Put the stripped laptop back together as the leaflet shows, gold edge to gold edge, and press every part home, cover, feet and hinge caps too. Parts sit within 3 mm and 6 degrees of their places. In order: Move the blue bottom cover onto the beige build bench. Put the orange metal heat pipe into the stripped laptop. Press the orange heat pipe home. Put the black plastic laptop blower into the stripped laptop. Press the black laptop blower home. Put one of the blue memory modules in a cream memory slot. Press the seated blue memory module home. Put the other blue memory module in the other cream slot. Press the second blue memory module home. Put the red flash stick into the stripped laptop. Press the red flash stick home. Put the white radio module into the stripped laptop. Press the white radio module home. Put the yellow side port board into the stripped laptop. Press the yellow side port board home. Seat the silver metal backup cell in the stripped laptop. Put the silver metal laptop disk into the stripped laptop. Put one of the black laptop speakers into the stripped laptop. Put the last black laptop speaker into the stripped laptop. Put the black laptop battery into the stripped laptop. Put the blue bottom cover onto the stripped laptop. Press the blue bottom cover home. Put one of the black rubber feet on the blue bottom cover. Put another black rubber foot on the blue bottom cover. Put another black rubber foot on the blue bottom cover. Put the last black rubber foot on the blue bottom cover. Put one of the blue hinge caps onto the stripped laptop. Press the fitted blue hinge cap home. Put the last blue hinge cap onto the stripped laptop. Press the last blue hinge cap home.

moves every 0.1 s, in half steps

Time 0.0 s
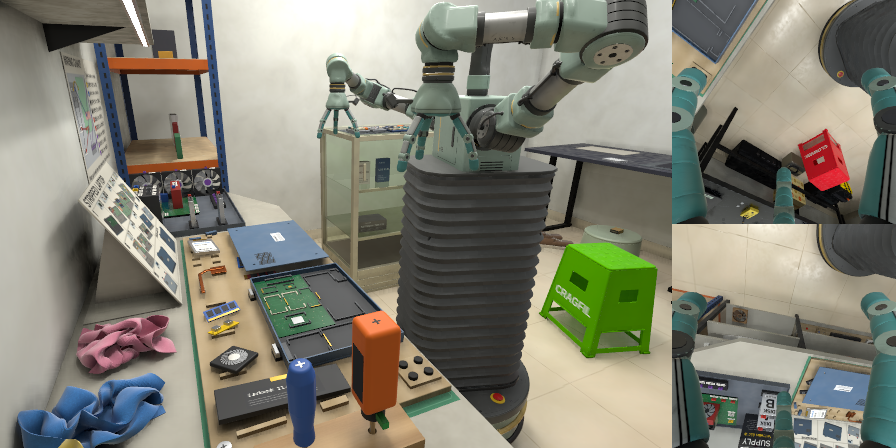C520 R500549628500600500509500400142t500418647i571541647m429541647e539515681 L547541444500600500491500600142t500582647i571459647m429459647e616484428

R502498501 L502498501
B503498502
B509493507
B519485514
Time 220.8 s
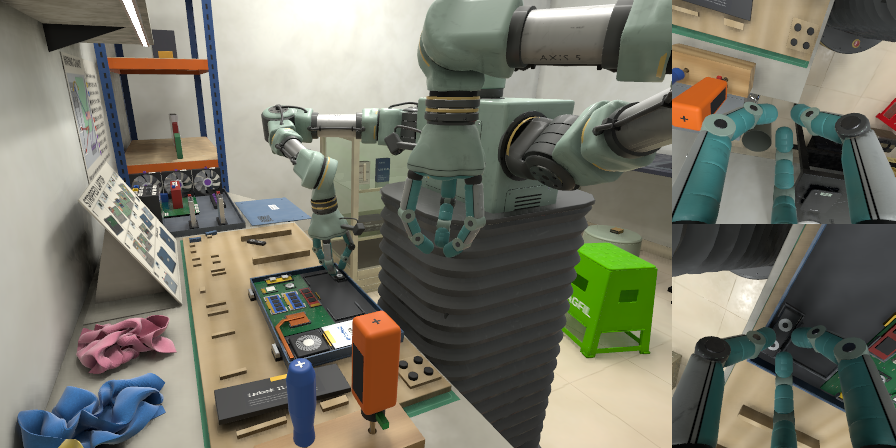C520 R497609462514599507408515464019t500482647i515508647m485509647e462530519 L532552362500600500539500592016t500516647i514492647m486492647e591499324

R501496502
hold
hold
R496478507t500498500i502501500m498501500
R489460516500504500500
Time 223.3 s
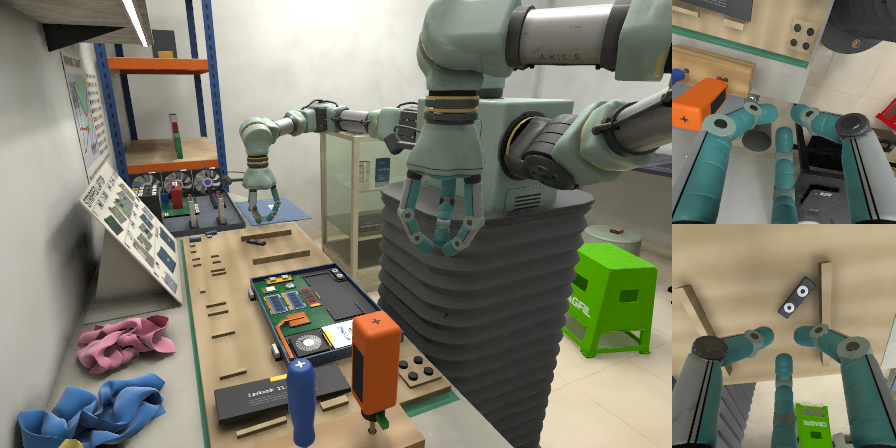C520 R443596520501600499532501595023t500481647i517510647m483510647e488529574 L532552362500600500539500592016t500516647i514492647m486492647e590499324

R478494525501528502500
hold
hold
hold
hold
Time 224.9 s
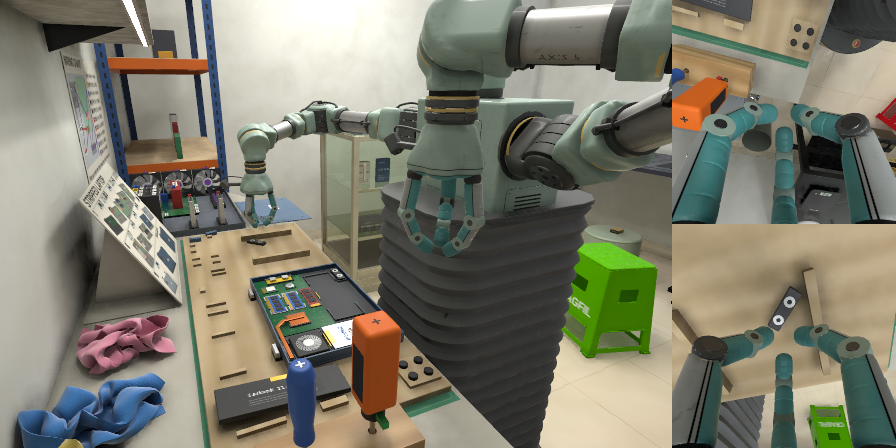C520 R441602522500600500540500591023t500481647i517510647m483510647e488530574 L532552362500600500539500592016t500516647i514492647m486492647e590499324

R502566499
R502556501
R502540501500500500500
R502528501
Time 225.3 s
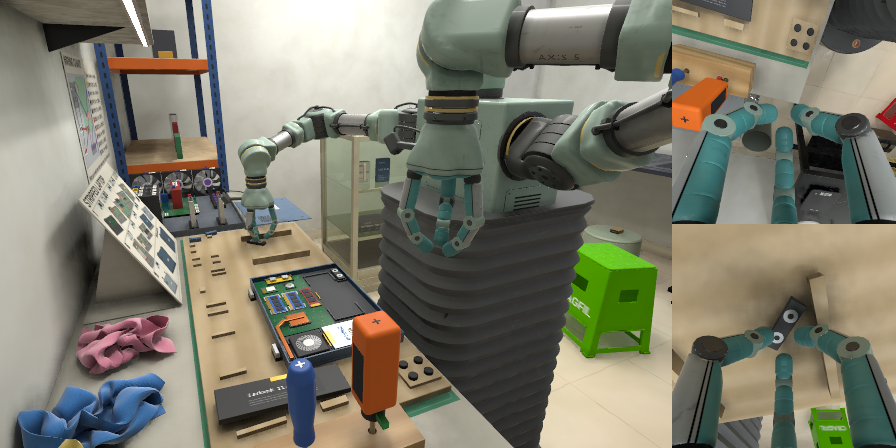C520 R441612522500600500541500591023t500481647i517510647m483510647e487534573 L532552362500600500539500592016t500516647i514492647m486492647e590499324

R502516501
R502506501
hold
hold
Ri495497500m505497500
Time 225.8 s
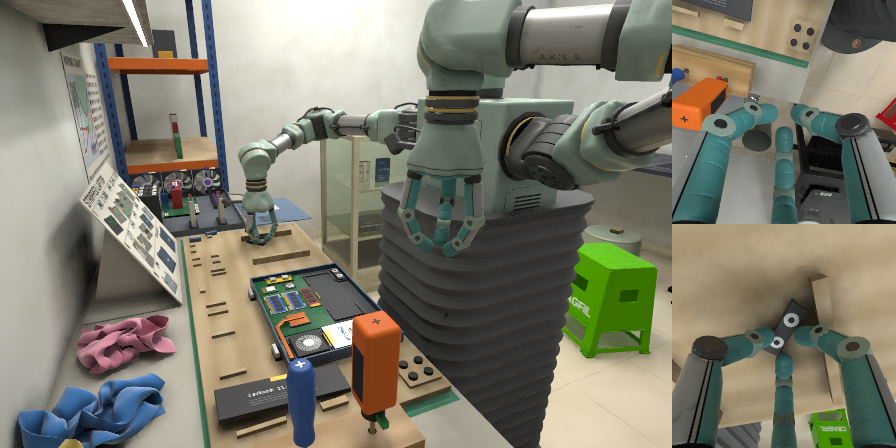C520 R441614522500600500541500591023t500481646i517510647m483510647e486534572 L532552362500600500539500592016t500516647i514492647m486492647e590499324

hold
Ri495497500m505497500
Ri495497499m505497499
R502500501i495497499m505497499
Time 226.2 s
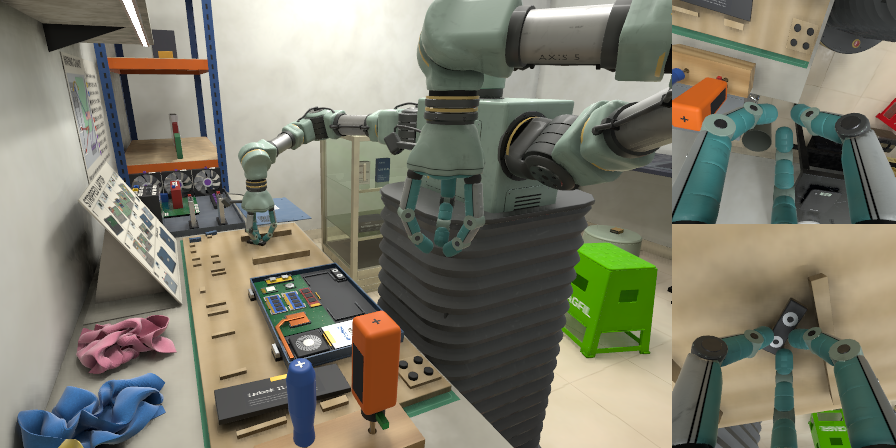C520 R441614522500600500541500591014t500480647i511506647m489507647e487534572 L532552362500600500539500592016t500516647i514492647m486492647e590499324

R502502501i495497500m505497500
Ri500499500m504497500
Ri501500500m505496500
Rt500502499i497498498m503497498
Rt500507498i491494496m508495495
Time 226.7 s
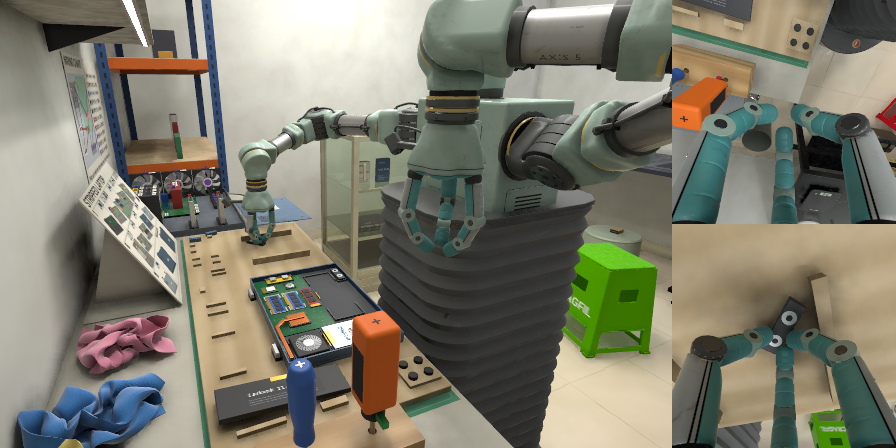C520 R441614522500600500541500591011t500480647i509506647m493505648e487534572 L532552362500600500539500592016t500516647i514492647m486492647e590499324

Rt500508497i490494495m509494494
Rt500508497i490494495m509493494
Rt500507497i490493494m510493493
Rt500508497i489493493m511492493
Ri488492492m512492492
Rt500509496i487492491m512491491
hold
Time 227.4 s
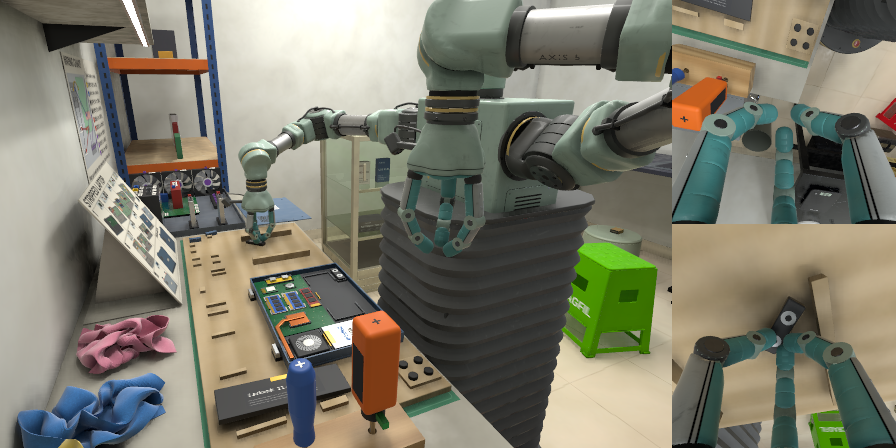C520 R441614522500600500541500591005t500483646i506505646m494505646e487534572 L532552362500600500539500592016t500516647i514492647m486492647e590499324

hold
R502484499
R506468495
R514458481500492500500i488492492
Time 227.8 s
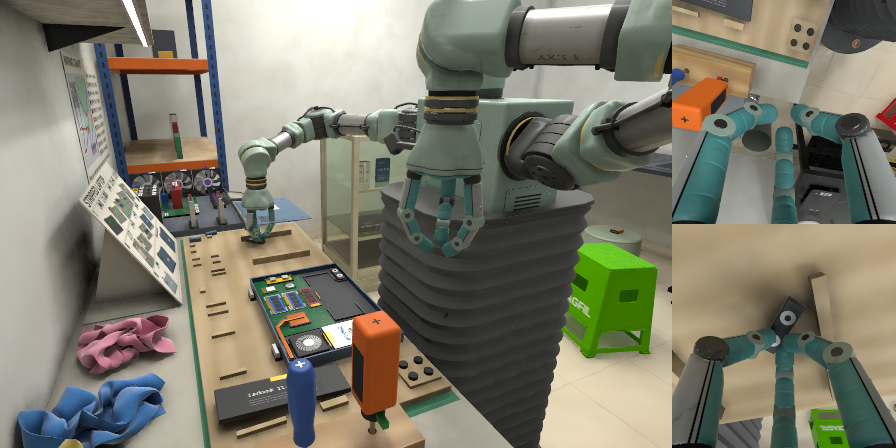C520 R441612522500600500541500591005t500482646i506504646m494504646e487534572 L532552362500600500539500592016t500516647i514492647m486492647e590499324

R527460466500482500500
R538474449498470499500
R545486438499462498500
R549494431499458498500
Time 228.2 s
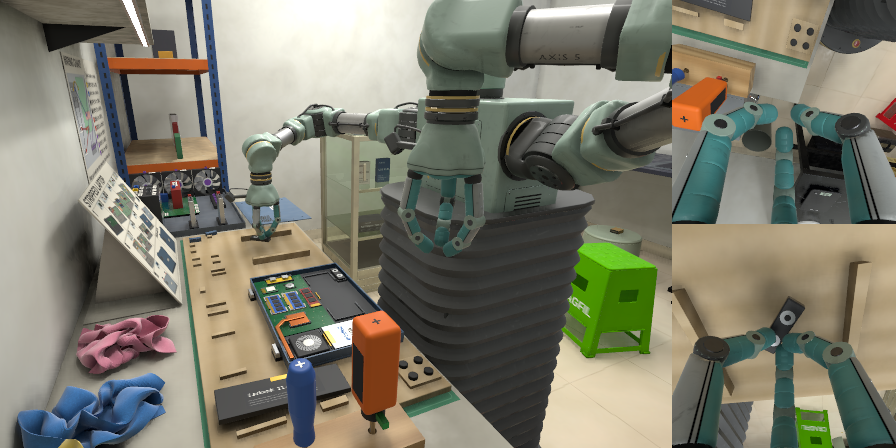C520 R446607515500600500527500596005t500482646i506504645m494504646e486532571 L532552362500600500539500592016t500516647i514492647m486492647e590499324

R552498428499456498500
R553498426497456497500
R553498426497454497500
R553498426497454497500
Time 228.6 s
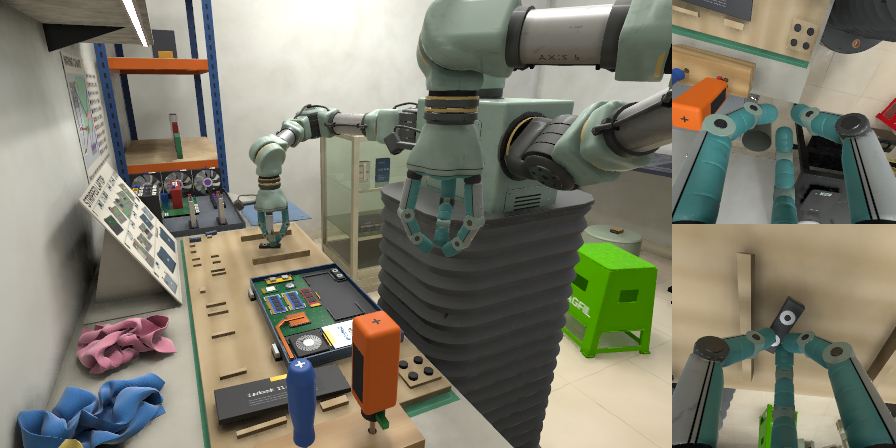C520 R456607500502600499497501600005t500482646i506504645m494504646e481532566 L532552362500600500539500592016t500516647i514492647m486492647e590499324

R552498428499454498500
R552498428499456498500
R552498428497456497500e462494443
R553498426497456497500
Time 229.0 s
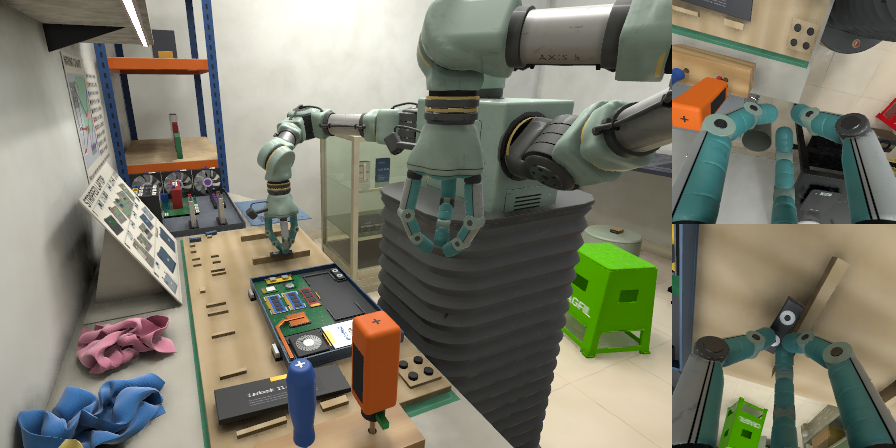C520 R464607489504600499474502597005t500482646i506504645m494504646e475532557 L532552362500600500539500592016t500516647i514492647m486492647e590499324

R553498426496454499500
R553498426496454499500
R554498428497454497500
R552498428497456497500
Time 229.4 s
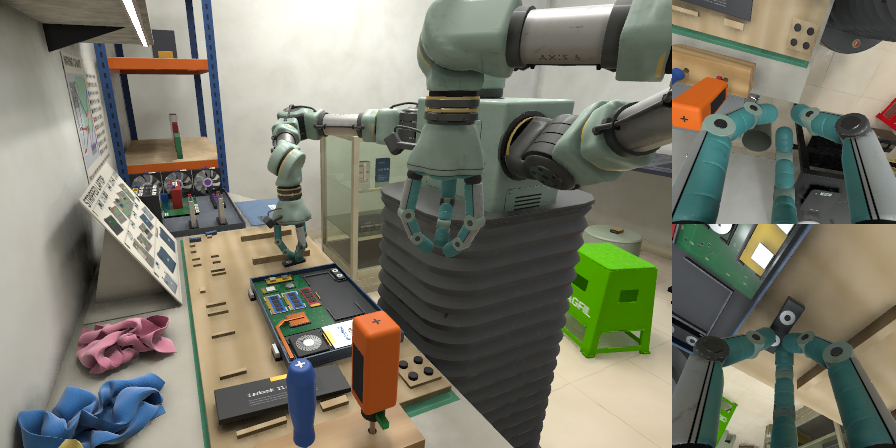C520 R474607475506600498446504584005t500482646i506504645m494504646e469532546 L532552362500600500539500592016t500516647i514492647m486492647e590499324

R552498428499456498500
R552498428496456499500
R552498428496456499500
R552498428497454497500
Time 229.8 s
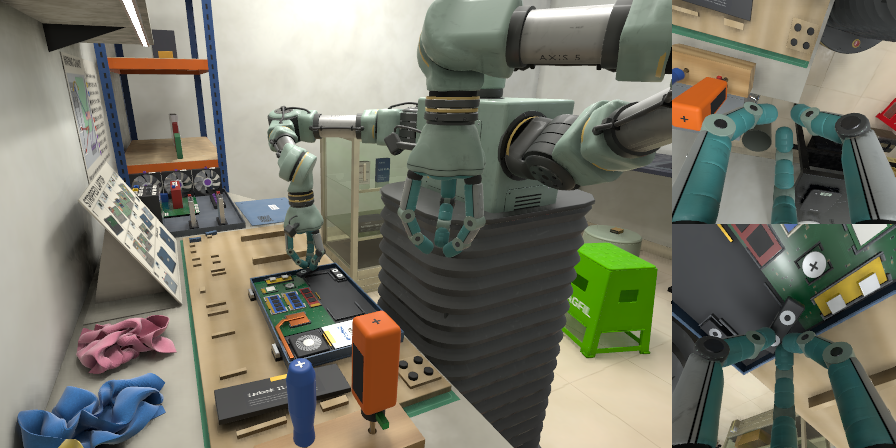C520 R482607462507600499426506567005t500482646i506504645m494504646e464532532 L532552362500600500539500592016t500516647i514492647m486492647e590499324

R552498428499454498500
R552498428499454498500
R552498428496456499500
R552498428496456499500
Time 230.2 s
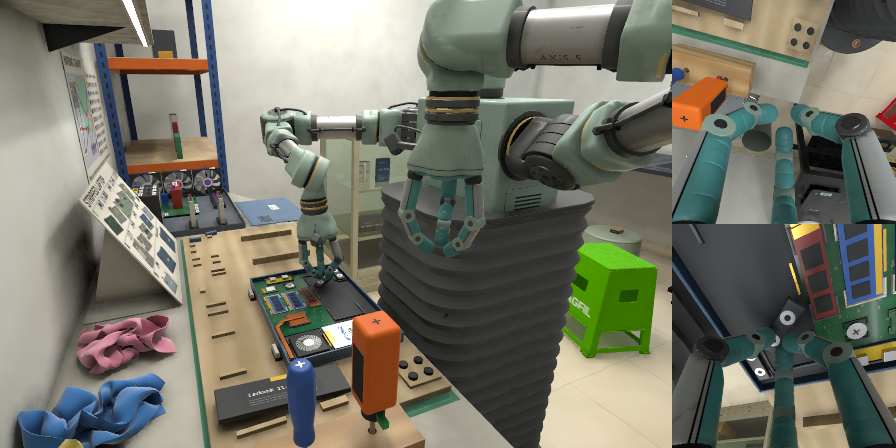C520 R491607449508600500411508545005t500482646i506504645m494504646e462532515 L532552362500600500539500592016t500516647i514492647m486492647e590499324

R552498428497456497500
R552498428497456497500
R552498430497456497500
R552498430496454499500
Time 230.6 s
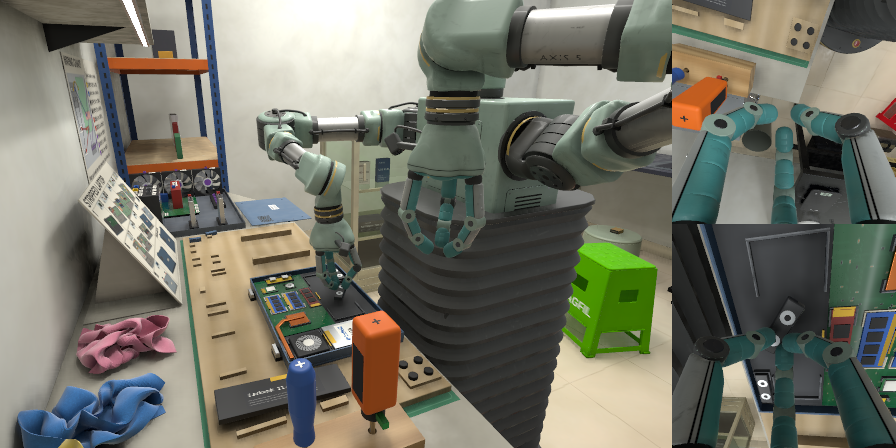C520 R500608436510599501402510519005t500482646i506504645m494504646e462532498 L532552362500600500539500592016t500516647i514492647m486492647e591499324

R552498430496454499500
R552498430498454499500
R552498430499456498500
R550498429497456497500
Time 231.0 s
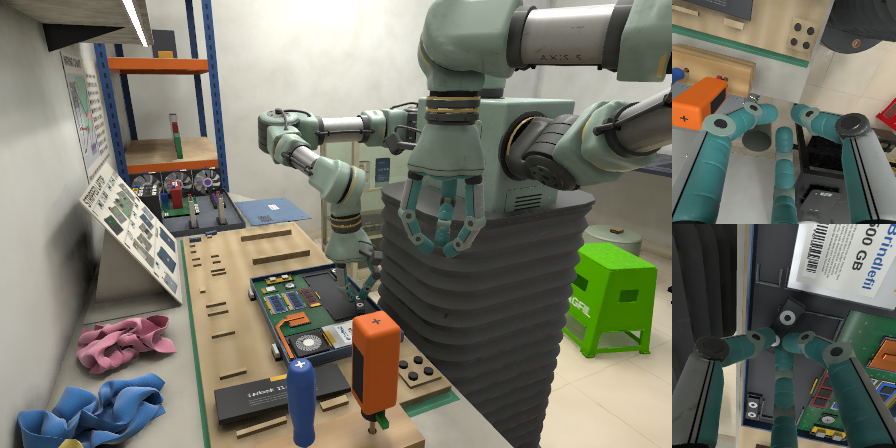C520 R508608424510599503401510492005t500482646i506504645m494504646e466531481 L532552362500600500539500592016t500516647i514492647m486492647e590499324

R549498433497458497500
R544498442496462499500
R537498451498468499500
R530498463498476499500
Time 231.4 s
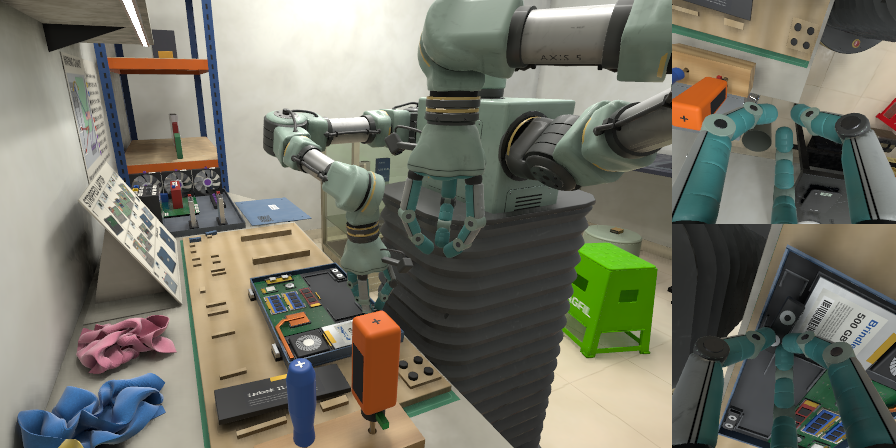C520 R515608414511599504405511472005t500482646i506504645m494504646e471530468 L532552362500600500539500592016t500516647i514492647m486492647e590499324

R522496473498482499500
R515496486
hold
hold
